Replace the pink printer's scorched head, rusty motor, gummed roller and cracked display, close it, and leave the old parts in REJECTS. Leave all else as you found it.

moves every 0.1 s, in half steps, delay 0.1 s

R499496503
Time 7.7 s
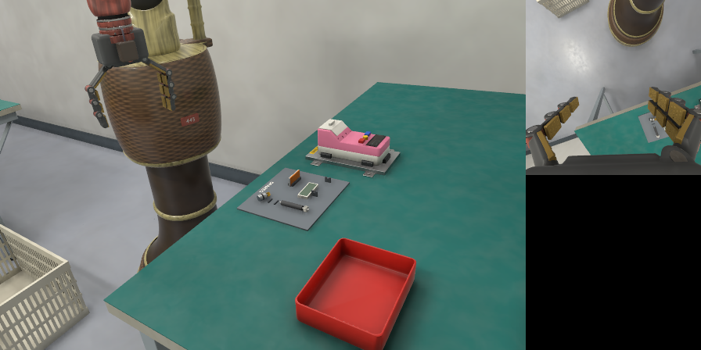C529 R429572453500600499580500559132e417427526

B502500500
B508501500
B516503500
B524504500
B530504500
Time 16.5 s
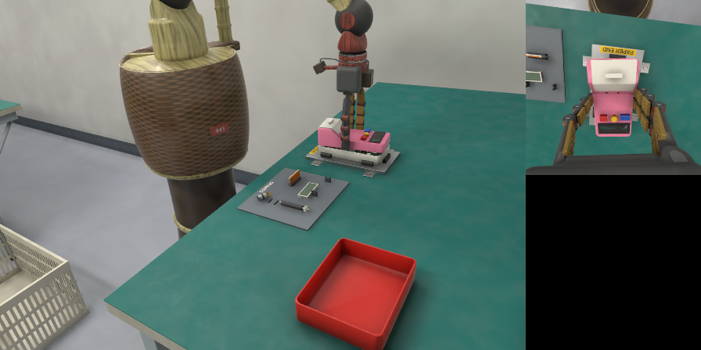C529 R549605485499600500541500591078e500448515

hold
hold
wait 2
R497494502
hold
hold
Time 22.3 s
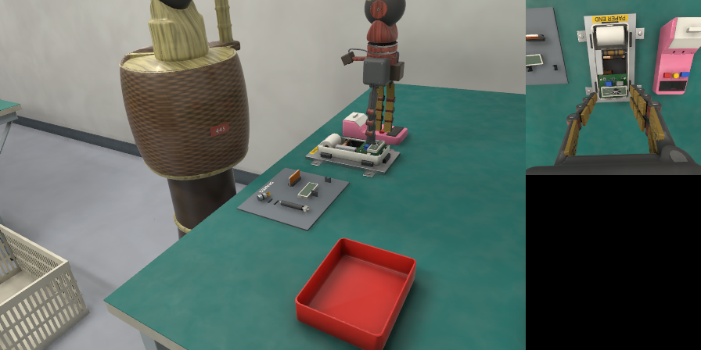C529 R563599476500600500555500584069e504451512

R497510502500498500500
R498524504
R499528503
R498522501
R497510502
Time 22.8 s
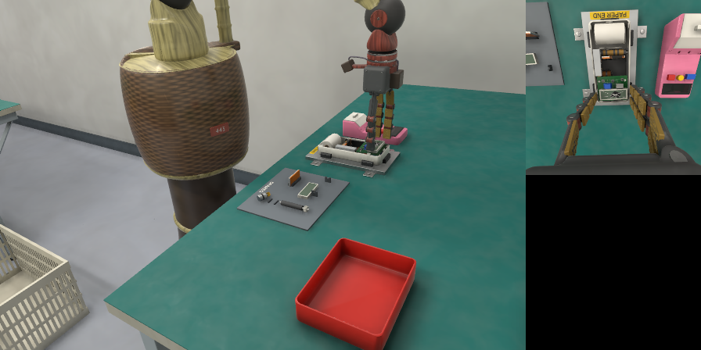C529 R563605476499600500554500584069e506454511

hold
hold
hold
R497498499500500500480
hold
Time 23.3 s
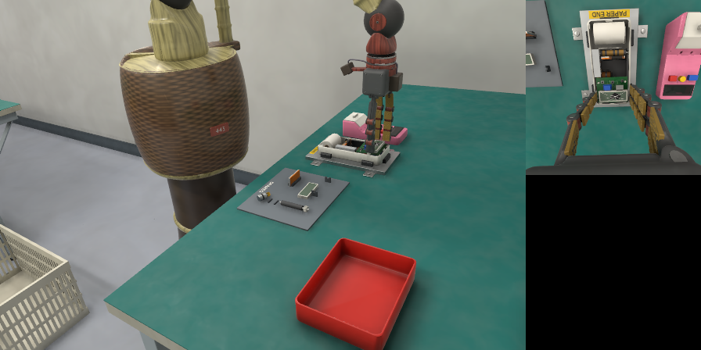C529 R563606476500600500554500584069e506455511

hold
hold
hold
R498496501
hold
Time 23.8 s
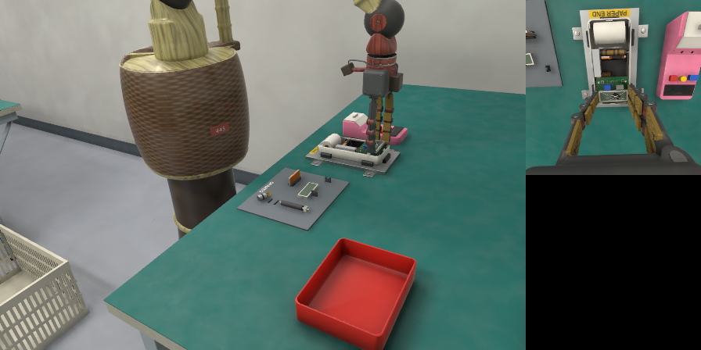C529 R563606476499600500554500584060e506455511

hold
hold
hold
hold
hold
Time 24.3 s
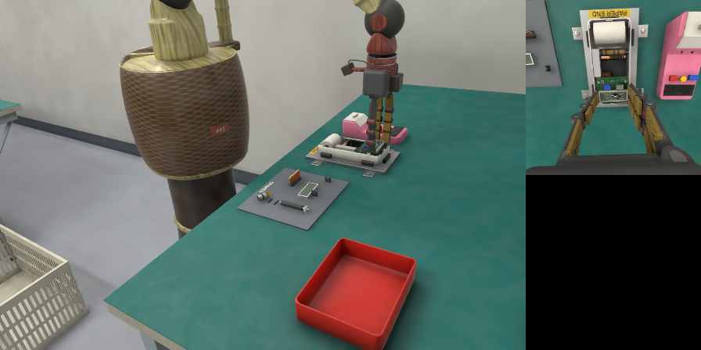C529 R563606476499600500554500584059e506455511

R497484499
R500472500
R505460497500506500500
R516456492500514500500
R547462480500532500500
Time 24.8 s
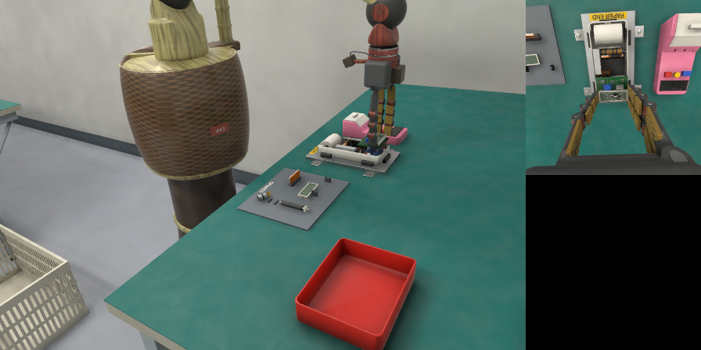C529 R564600476500600500557500582059e505452512

R574476471500552500500
R588492464500562500500
R590500463499564498500
R580512469499558498500
R562522475499546498500
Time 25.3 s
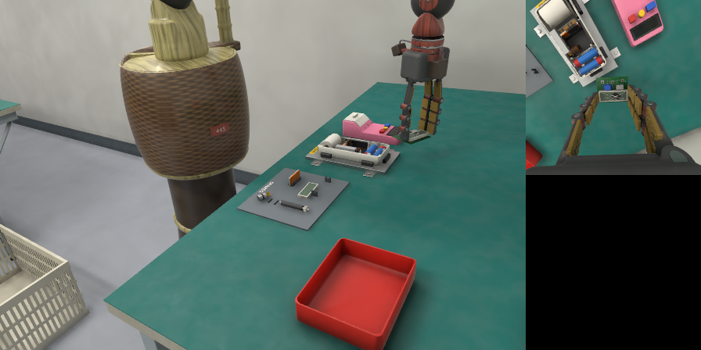C529 R588597466499600501592501539059e516464508

R534542486499528498500
R510556496
R497558502
R494548501
R496534500
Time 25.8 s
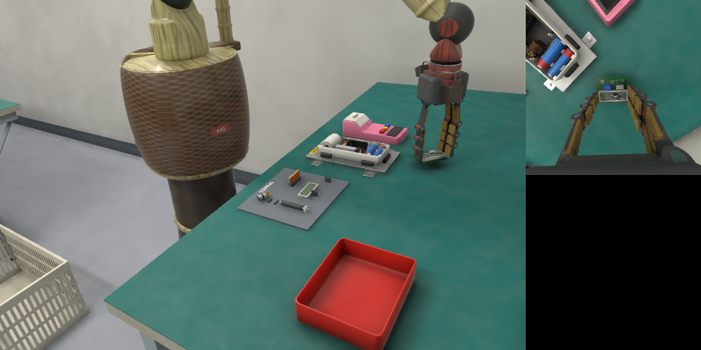C529 R593610464499600500596501528059e521475506

R496520500
R497506502499500498500
R497500502499500498510
R496500500500500500508
hold
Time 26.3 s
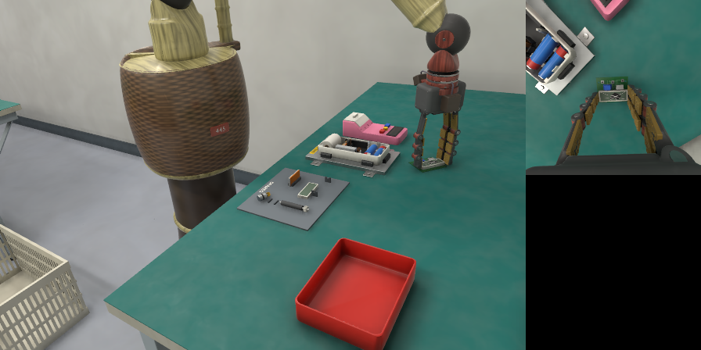C529 R593614464500600500596500528059e522478505

hold
hold
R497498502
hold
hold
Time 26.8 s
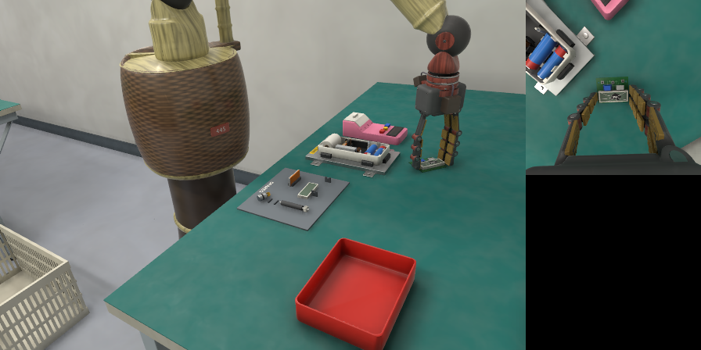C529 R593615464500600500596500528067e522479505

hold
hold
R497486499500490500500
R497476499500474500500
R497476499500442500500
R496486500500410500500
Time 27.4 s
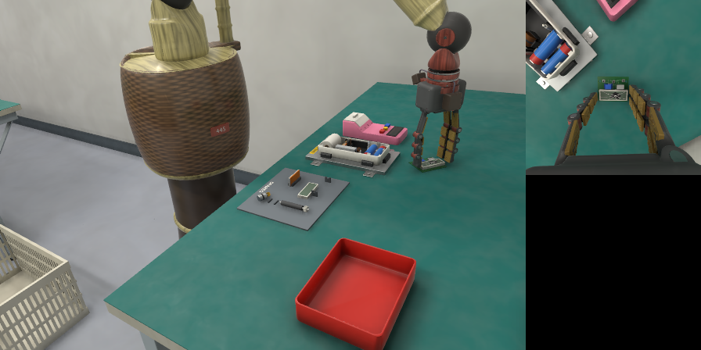C529 R593613464500600500593500537067e521477505

R499490498502396499500
R499490498502392499500
R499490498502390499500
R499490498499390498500
R498490497499392498500
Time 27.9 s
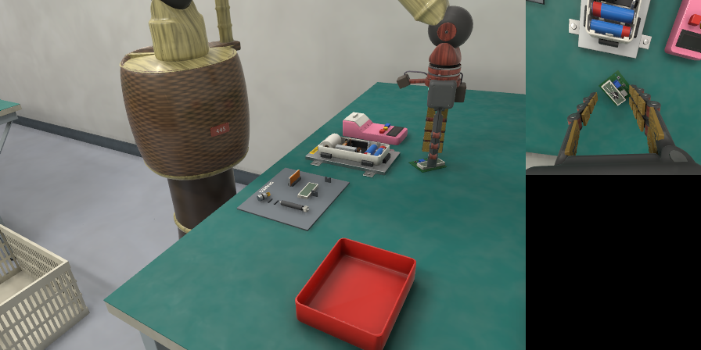C529 R593610464500600500524500597067e521476505

R498490497502392499500
R498492497502390499500
R498494497500390500500
R498494497500392500500
R500494496502392499500
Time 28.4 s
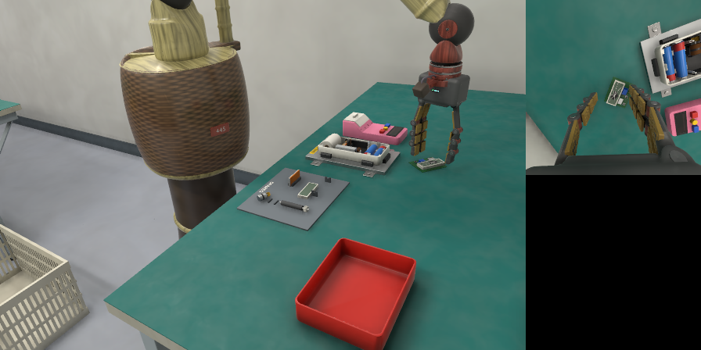C529 R593609463500600500429500570067e521475505

R500498496502394499500
R499500498501400497500
R498502501499420498500
R496500500500444500500
R497498502500472500500
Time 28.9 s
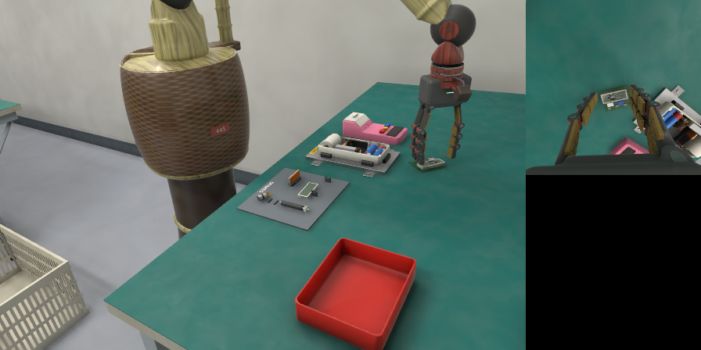C529 R594610462500600500401500484067e521476505

hold
hold
R497496499500500500500
hold
R496498500
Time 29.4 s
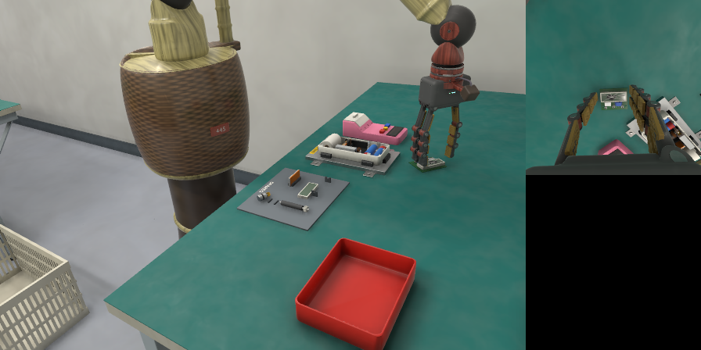C529 R594610462500600500404500472067e521477505

R497508502
R498518504
R498522504
R498518501
R497508499
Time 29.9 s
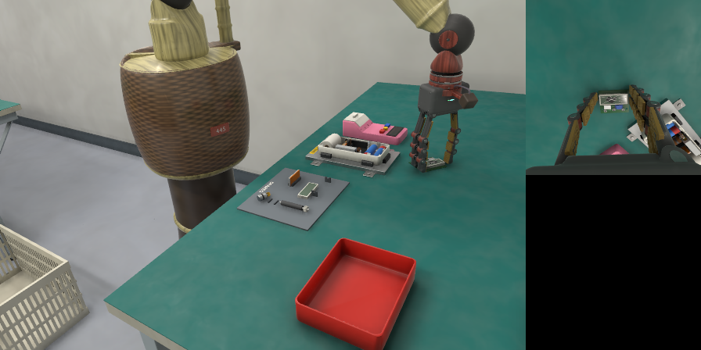C529 R594615462500600500404500472067e522479504

hold
hold
hold
R497496502500500500482
hold
hold
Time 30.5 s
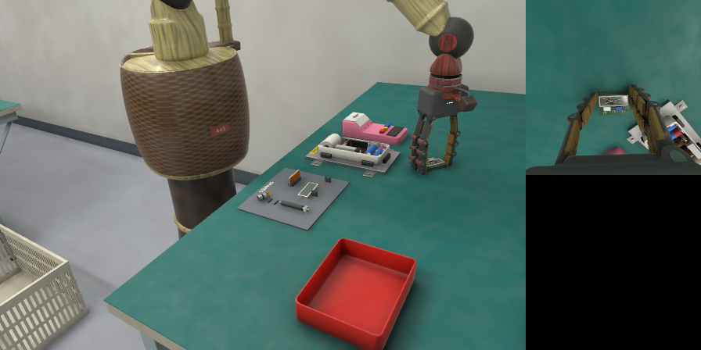C529 R594616462500600500404500472067e522480504

hold
hold
hold
hold
hold
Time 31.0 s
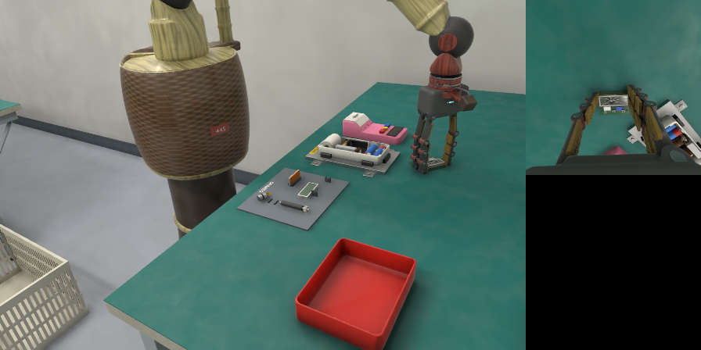C529 R594615462500600500404500472059e522480504

hold
hold
hold
hold
R497494502483500496500
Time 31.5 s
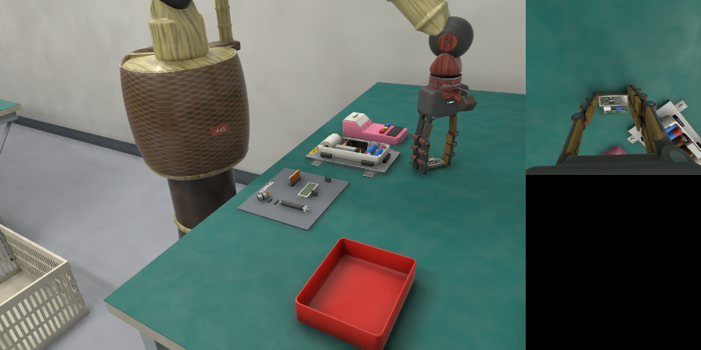C529 R594615462500600500404500472059e522480504

R494488506469500491500
R494488509460500489500
R494492509460500489500
R494496509460500489500
R494500509463500490500
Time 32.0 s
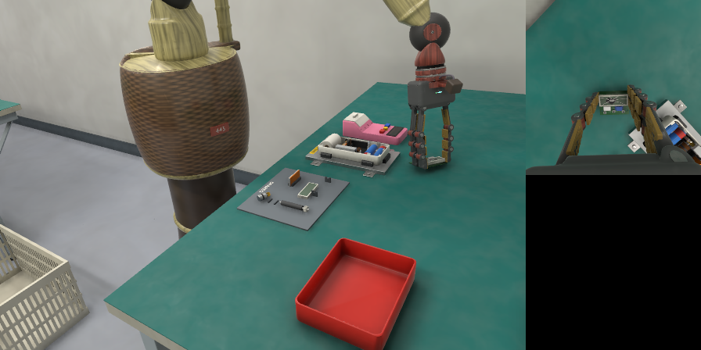C529 R593612463509595470404500472059e520471517

R493504511465500489500
R493506511465500489500
R493510511465500489500
R497498507465500489500
R498492508476498491500
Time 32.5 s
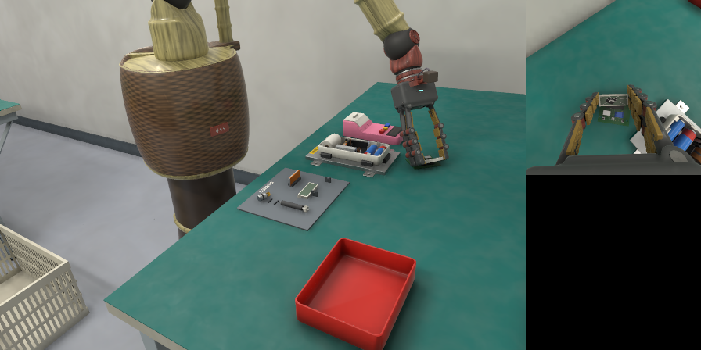C529 R592613466516581443404499472059e517477527

hold
hold
hold
R497496499
hold
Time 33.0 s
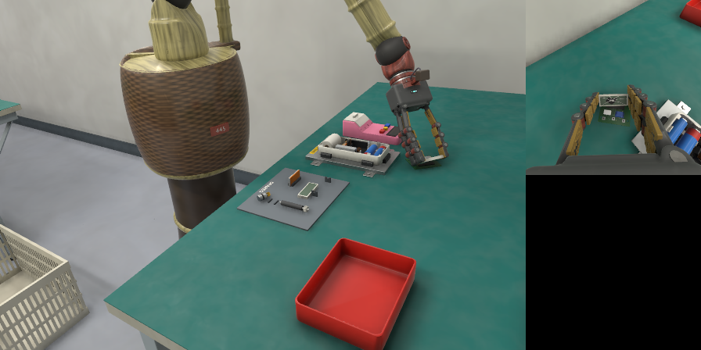C529 R592613467519574435404500471059e515480531

R497488502
R497478502
R497460499
R497442499
R494432494502504499500
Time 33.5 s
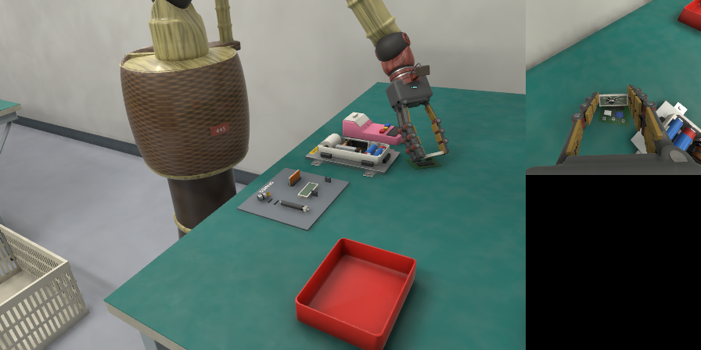C529 R592609467519574435404500471059e514477531

R487430482504508495500
R471438461510518489500
R456450438520534478500
R446464421524546471500
R442474414528550469500
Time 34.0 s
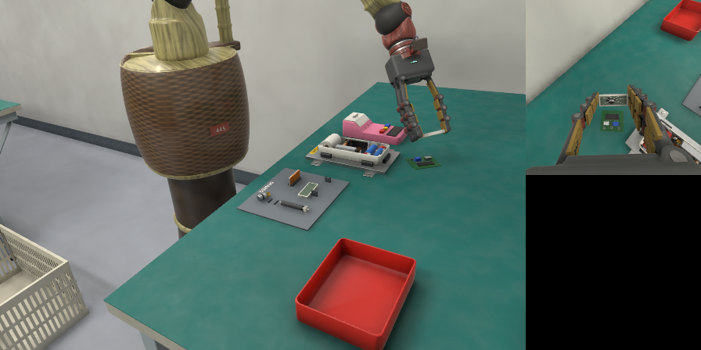C529 R587593459517577439402511486059e507463527

R442480414526552470500
R440484415525554472500e477492441
R440488415525556475500e479502440
R441490412525558475500
R439494413524558478500
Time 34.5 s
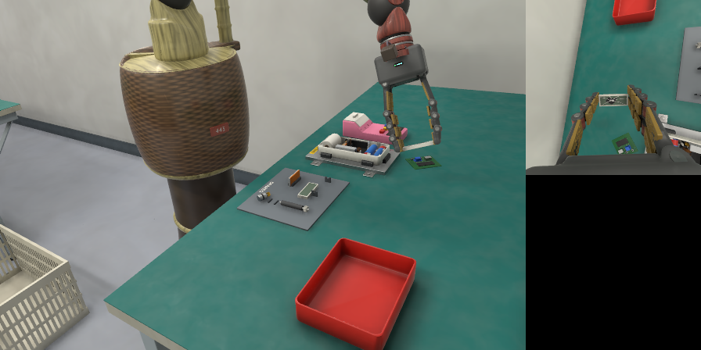C529 R572588434513587452415534540059e498457512

R442494414522558479500
R442496414522560482500
R440498415521560485500
R440502415519562486500
R441502412519562486500
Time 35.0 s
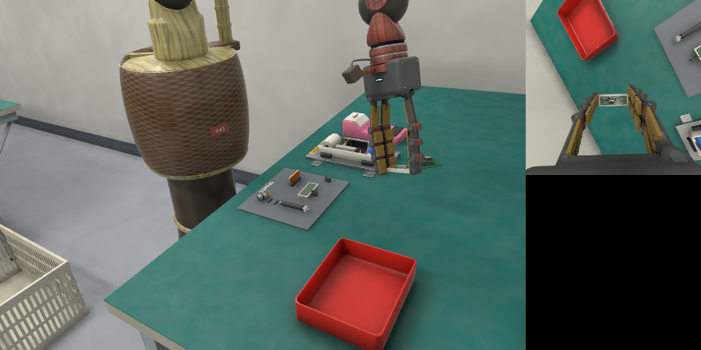C529 R556588410507594467458532585059e492460494

R439506413519562488500
R440508415518562491500
R443514416517564494500
R443518416516564495500
R444528422513558499500
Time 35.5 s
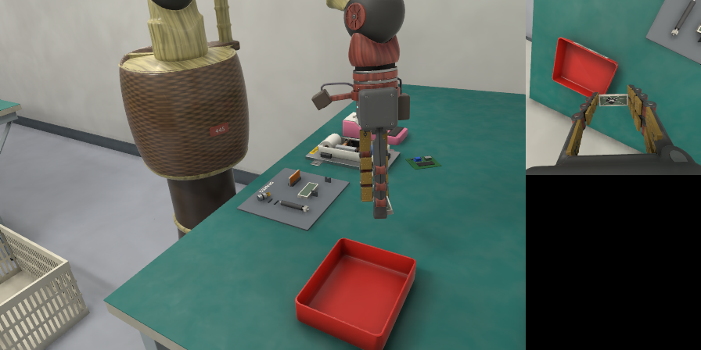C529 R540591386502599484518516597059e487473475

R451536429511548498500
R465540451506532499500
R481536477503516501500
R492520495498504501500
R498504504
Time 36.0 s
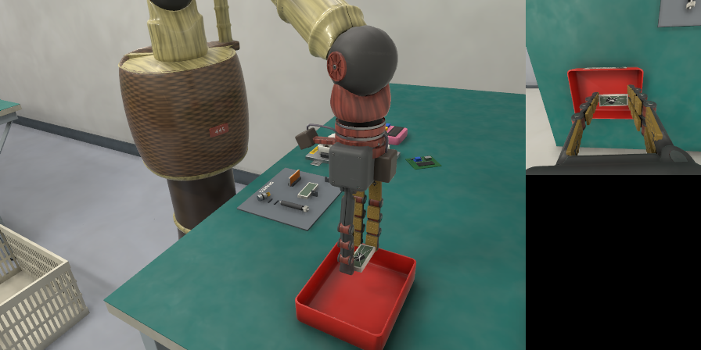C529 R529602369499600494553506584059e484494461

R500496504
R499496503500500500500
hold
hold
hold
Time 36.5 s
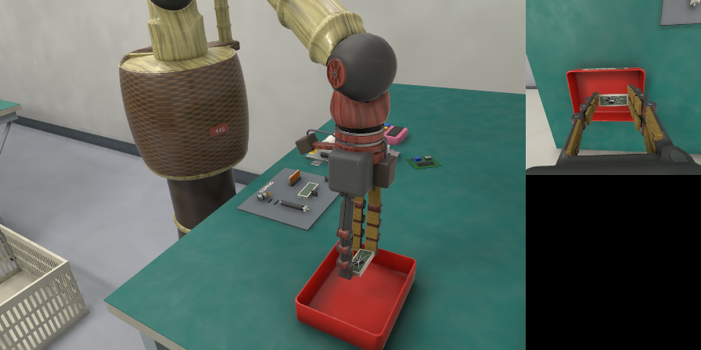C529 R529603369498600493553506584059e484495461

hold
R501494506
hold
hold
hold
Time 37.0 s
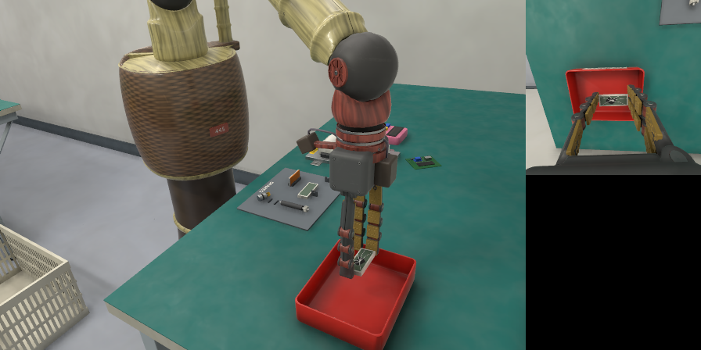C529 R530603369498600493553507584059e484494461

R489508502
R480522503
R484540505500502500500
R495546503
R499540503
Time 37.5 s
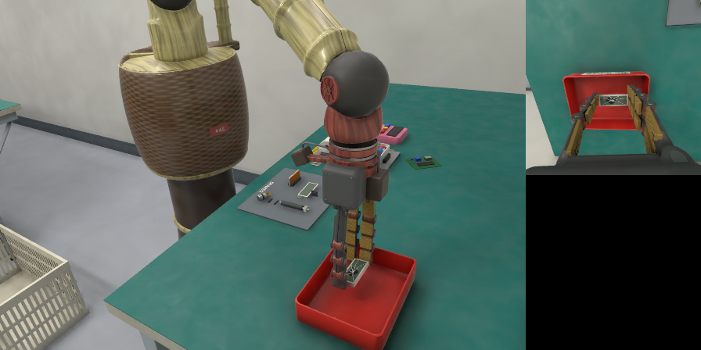C529 R527609369498600494554506584059e484497460

R499524503
hold
R498498504499502498510
R499498506500500500508
R499498503500500500500
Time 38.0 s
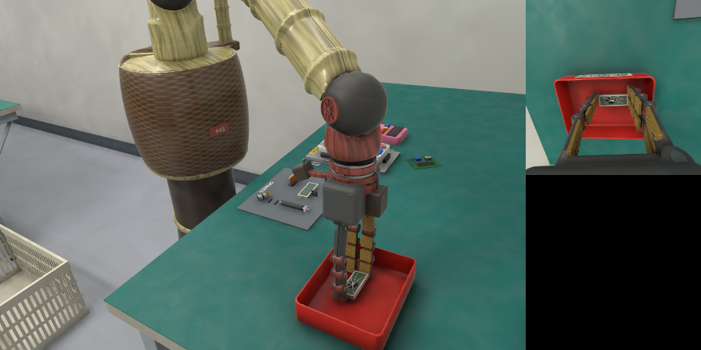C529 R527614369499600494555506584059e484501460

R499498503
hold
hold
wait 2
R498486504
R498470504
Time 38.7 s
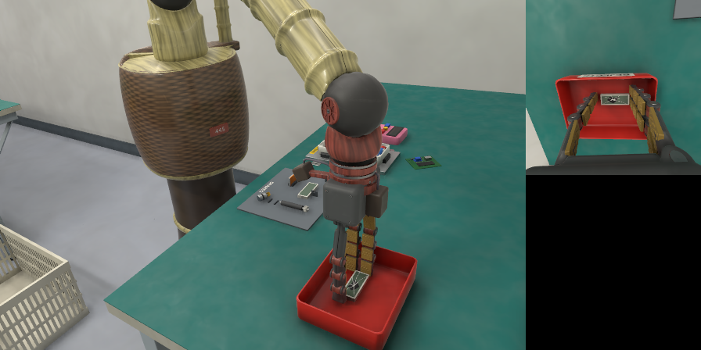C529 R527614369499600494555506584067e484502460

R498446501
R499432506500500500460
R503424520500500500460
R505428539501500502460
R512440568504500502500
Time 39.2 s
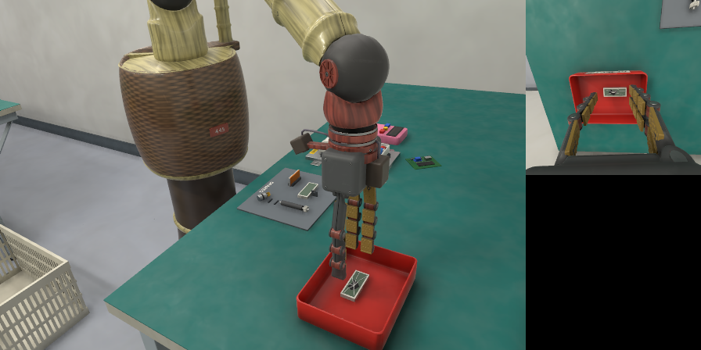C529 R528601371499600493555506584067e483490462

R516454594505500504460
R518468604505500504465
R518476609
R518482609506500501500
R518484609507500503500
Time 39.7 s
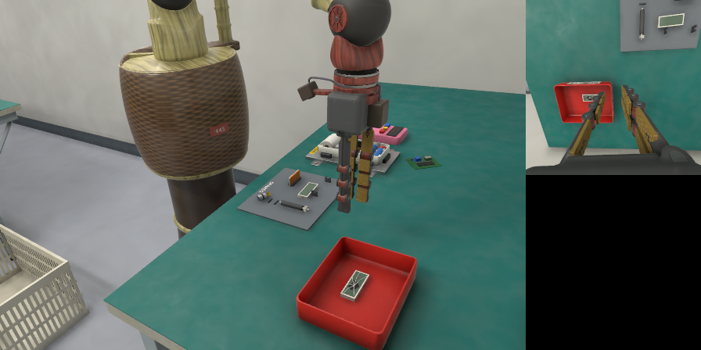C529 R532590395497600495554506584030e485468476

R518490609507500503500
R518494609507500503500
R515496608507502503500
R515496608507502503500
R518500609
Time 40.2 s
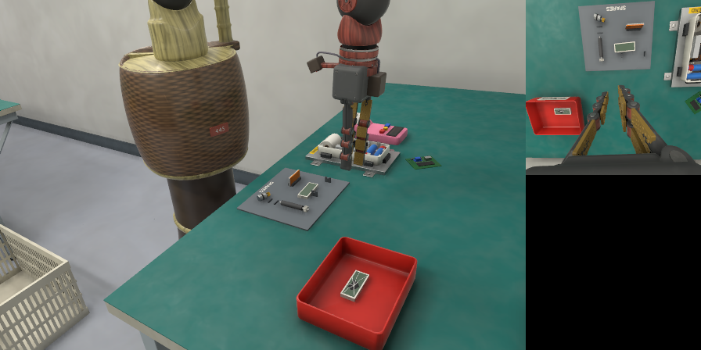C529 R537588424494600499554504584021e488456490

R518502609506500501500
R517506607507500503500
R516508605507500503500
R516516605507500503500
R517520603
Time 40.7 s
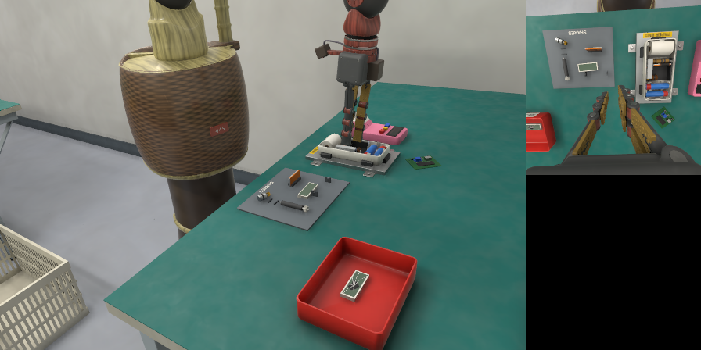C529 R542590454491600503555502584021e491449504

R514528595504500502500
R511534582506500501500
R508536554
R500530526
R498516508
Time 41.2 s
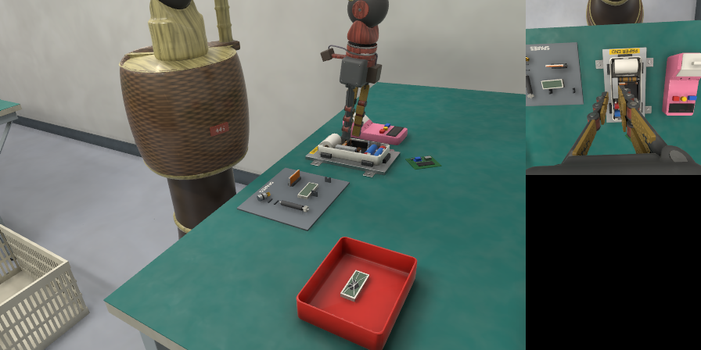C529 R547599477490599506554501584021e497451512

hold
hold
hold
hold
hold
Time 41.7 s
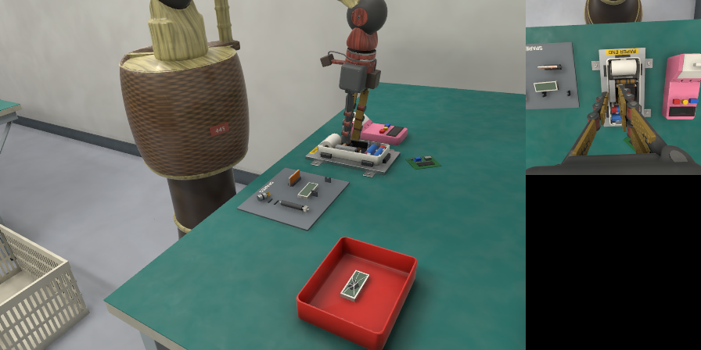C529 R547601478490599507555500584021e498452512

R496498498
hold
hold
R497496499
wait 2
R497506499
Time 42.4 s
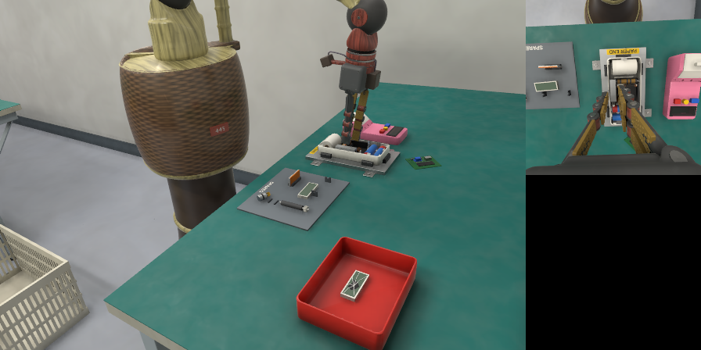C529 R547601478490599507555500584021e498452512

R497516499
R497518499
R498514501
R498512501
R497510502
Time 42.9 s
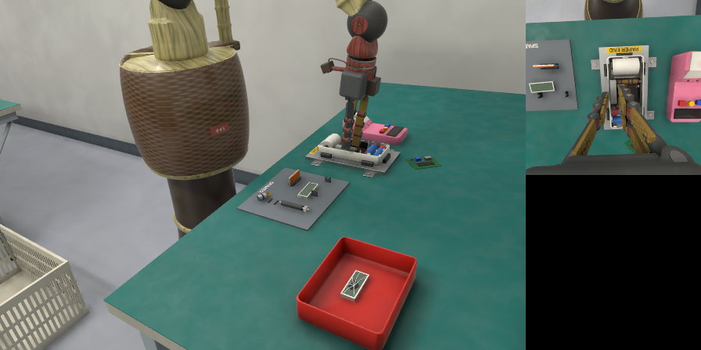C529 R547606478490599507555500584021e499455510

R496506500500498500500
hold
R497500502500500500488
hold
hold
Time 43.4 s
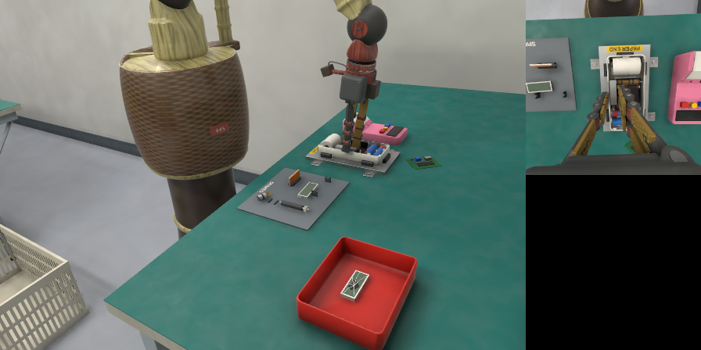C529 R547607478490599507554500584021e500456510

hold
hold
hold
hold
hold
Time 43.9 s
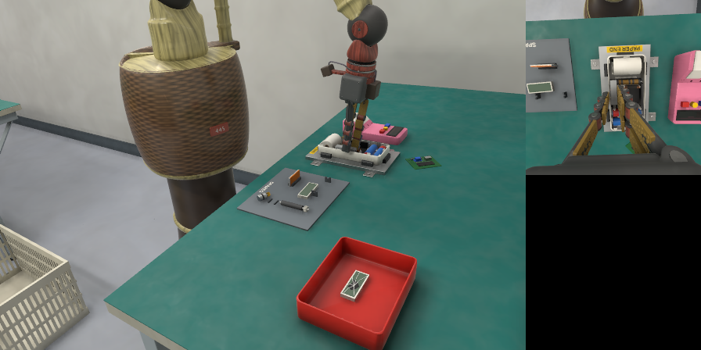C529 R547607477490599507555500584016e500456510

hold
hold
hold
R496500500500500500495
hold
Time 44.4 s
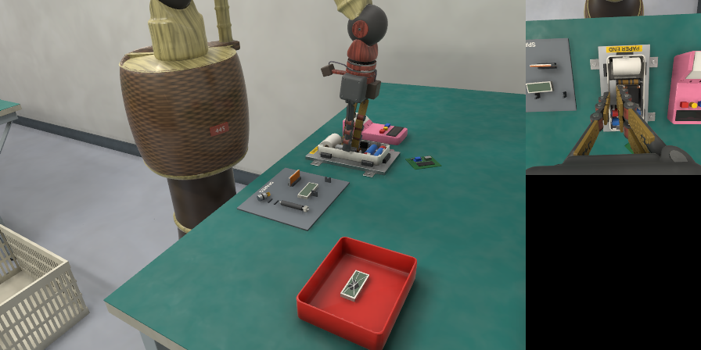C529 R547607478490599507554500584013e500456510

hold
hold
hold
R496500500500500500504
hold
hold
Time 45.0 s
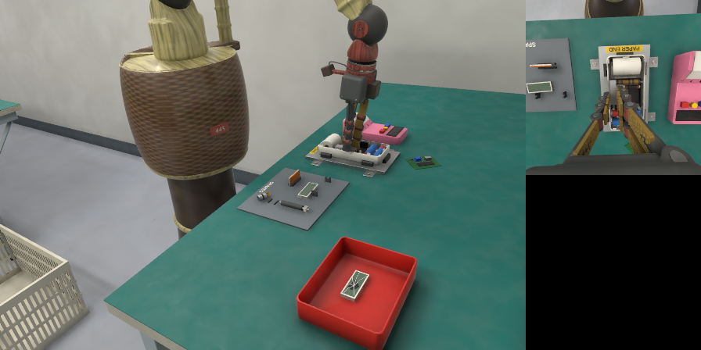C529 R547607478489599507554500584013e500456510

R497506502
R497512502499500498500
R495516503495500492500
R494520501490500485500
R492518503487500480500
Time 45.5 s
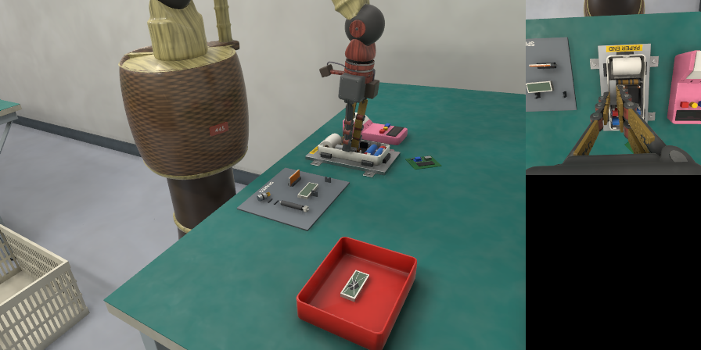C529 R547607478493600504554500584013e500456510

R492516503486500478500
R492518503488500484500
R494518501
R496512500493500497500
R496504500
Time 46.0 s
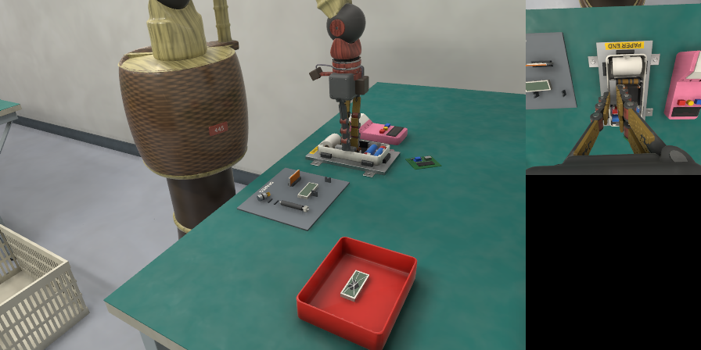C529 R546607478503600500554499584013e495452513

R496498500
R492492503
hold
hold
hold
